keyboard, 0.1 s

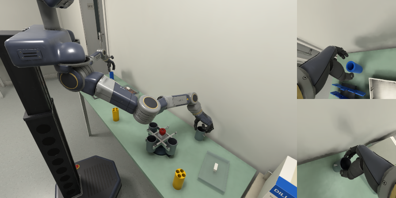R 355 578 639, 0 100 0, 98 0 -20, 44, tips 15 16 124, 24 75 125, 6 75 125, -10 40 63, -21 40 57. L -381 539 1493, 0 100 0, -37 0 -93, 62, tips 15 -9 124, 24 -85 125, 6 -86 125, -10 -40 66, -21 -39 60. Base. Camera 657, 3 51 86, 100 -5 0

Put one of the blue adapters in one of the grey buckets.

R> r12 q1 x15 thumb 0 1 -1 index 0 -1 -1 middle 0 -1 0 ring 0 0 -1 L> x1
